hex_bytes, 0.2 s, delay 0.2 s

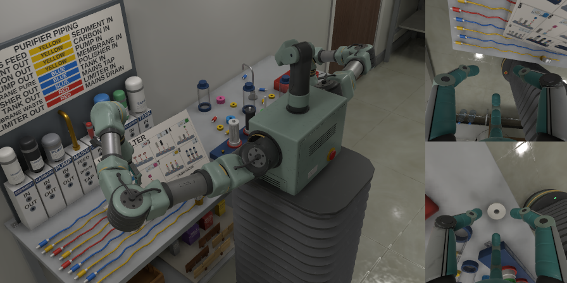R 375 1161 1801, 0 100 0, -24 0 -97, 58, tips 0 -37 147, 32 19 147, -32 19 147. L -323 895 1004, 0 100 1, 3 -1 100, 69, tips 0 43 147, 37 -21 147, -37 -21 147. Base. Camera 2017, -4 60 80, 100 6 0

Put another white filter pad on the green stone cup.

8008008F180080080097A800800800800800800800800800800800800800800800821800800800800800800800800800800800800
